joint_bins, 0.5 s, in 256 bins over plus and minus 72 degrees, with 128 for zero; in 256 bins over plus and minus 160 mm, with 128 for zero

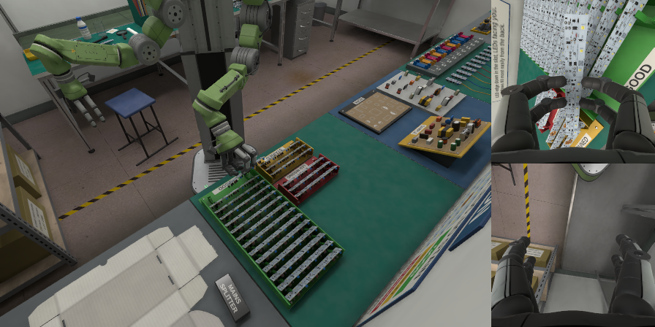R joints 55 -33 74 72 118 150 16, 277 -475 153, 0 0 -100, 67 74 0, 126, tips 18 -74 147, 18 74 147, -18 74 147, -18 -74 147. L joints -27 -8 40 65 114 92 -123, 582 117 89, 55 40 -73, -36 -68 -64, 19, tips 18 18 130, 18 -17 130, -18 -17 130, -18 17 130. Torso joints 758. Base. Camera 1126 112 736, -67 1 -74, 6 100 -4

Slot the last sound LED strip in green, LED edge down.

128 128 128 128 128 128 128 255 128 128 128 128 128 128 128 128 128 128 128 128 118 149 112 103 119 115 128 8 128 128 128 128 128 128 128 128 128 128 128 128 128 128 128 128
